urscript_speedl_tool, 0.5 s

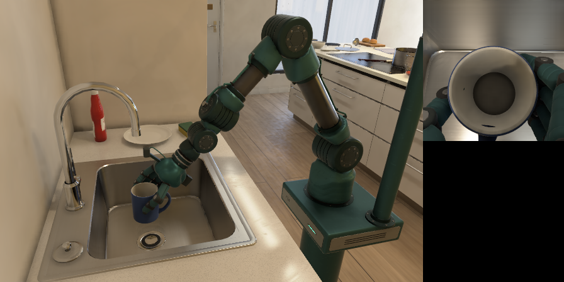R -186 562 795, -66 72 -19, -28 0 96, 70, tips 0 -45 147, 35 33 147, 12 42 148, -12 43 148, -35 38 148. Camera 1484, 0 42 91, 100 -1 0

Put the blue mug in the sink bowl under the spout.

speedl(in_tool([-0.099, 0.045, 0.123, -0.03, 0.00, 0.01]), a=5)
rq_move(144)
set_thumb([0.000, 0.000, 0.000])
set_index([0.000, 0.000, 0.000])
set_middle([0.000, 0.000, 0.000])
set_ring([0.000, 0.000, 0.000])
set_little([0.000, 0.000, 0.000])
